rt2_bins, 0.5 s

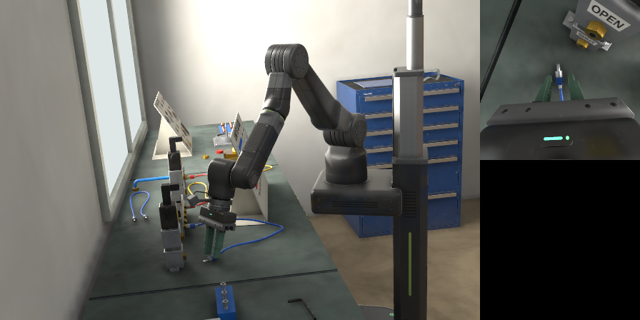R 367 571 26, 16 25 -95, 83 -55 -1, 30. Base. Camera -164 1883 678, 30 -92 -27, -95 -29 -8

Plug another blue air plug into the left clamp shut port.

0 127 128 121 128 128 128 255 128 128 128
